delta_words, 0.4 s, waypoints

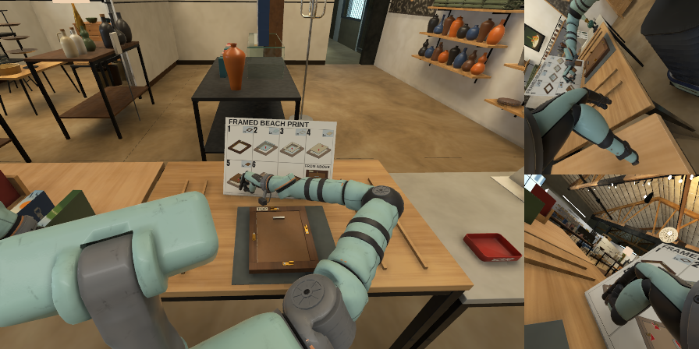R -74 572 696, -52 81 26, -56 -56 61, 0, tips 18 37 67, 15 39 104, 5 37 63. L -473 528 364, -8 99 10, -94 -5 -33, 81, tips 12 10 103, 18 -89 104, 3 -89 105. Base. Camera 632, 0 59 81, 100 -1 0

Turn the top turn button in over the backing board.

R right 25 down 3 near 4 tipaway 4 ccw 17 tipleft 2t501501501i500501500m500500500 L right 1 up 1 tipright 1t500500500i500500500m500500500 B500500500
